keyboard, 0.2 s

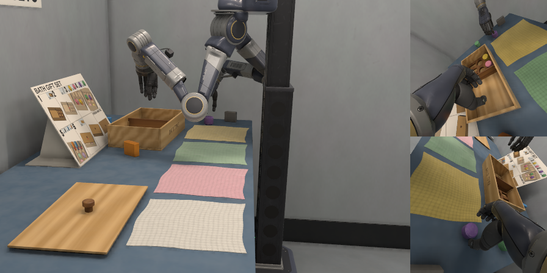R 29 405 2029, 0 100 0, -55 0 -83, 64, tips 15 7 124, 21 86 126, 4 86 125, -12 87 121, -27 88 109. L -202 273 1632, 0 100 0, -10 0 -100, 30, tips 15 -24 124, 21 -69 125, 4 -69 125, -12 -70 121, -27 -72 109. Base. Camera 475, 0 26 97, 100 -2 0

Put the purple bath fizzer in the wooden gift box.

R> f2 x1
